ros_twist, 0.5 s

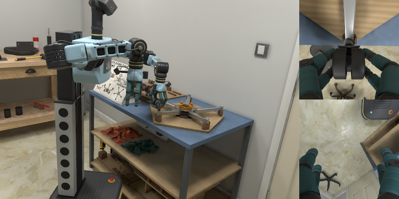R 324 -402 1059, 0 0 -100, 0 100 0, 112, tips 19 -66 131, 19 66 131, -19 66 131, -19 -66 131. L 421 32 899, -4 -3 -100, 70 -72 -1, 42, tips 19 29 131, 19 -30 131, -19 -29 131, -19 29 131. Base. Camera 439 -1437 1398, -4 95 -31, 99 7 7

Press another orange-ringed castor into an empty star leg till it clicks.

right_twist: {linear: {x: -0.001, y: 0.000, z: 0.000}, angular: {x: 0.00, y: 0.00, z: 0.00}}
right_gripper: {position: 0.112}
right_thumb: {thumb_x: 0.000, thumb_y: 0.000, thumb_z: 0.000}
right_index: {index_x: 0.000, index_y: 0.000, index_z: 0.000}
right_middle: {middle_x: 0.000, middle_y: 0.000, middle_z: 0.000}
right_ring: {ring_x: 0.000, ring_y: 0.000, ring_z: 0.000}
left_twist: {linear: {x: -0.002, y: 0.001, z: 0.004}, angular: {x: 0.00, y: 0.00, z: 0.00}}
left_gripper: {position: 0.053}
left_thumb: {thumb_x: 0.000, thumb_y: 0.069, thumb_z: 0.017}
left_index: {index_x: 0.002, index_y: -0.103, index_z: 0.045}
left_middle: {middle_x: 0.002, middle_y: -0.101, middle_z: 0.043}
left_ring: {ring_x: 0.002, ring_y: 0.098, ring_z: 0.041}
cmd_vel: {linear: {x: 0.000, y: 0.000}, angular: {z: 0.000}}
